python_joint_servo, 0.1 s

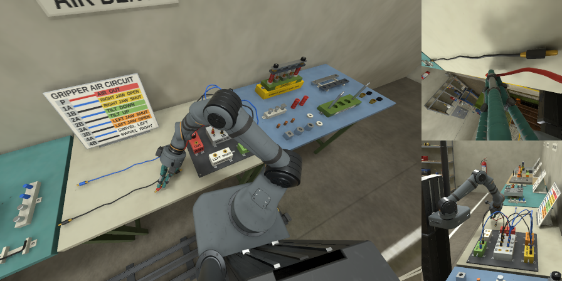R joints 56 -108 47 100 54 50 -51, 271 337 42, -39 53 -76, 44 -61 -65, 12. Torso joints 741. Base. Head -13 55. Camera 10 153 715, 56 -13 -82, -22 -98 0
arm.servo_j([0.971, -1.888, 0.816, 1.737, 0.935, 0.878, -0.898])
arm.gripper.move(0.012)
torso.move(0.741)
base.move(0.000, 0.000, 0.000)
head.move(-0.221, 0.961)

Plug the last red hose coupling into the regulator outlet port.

arm.servo_j([0.758, -1.748, 0.615, 1.808, 0.553, 0.814, -0.431])
arm.gripper.move(0.000)
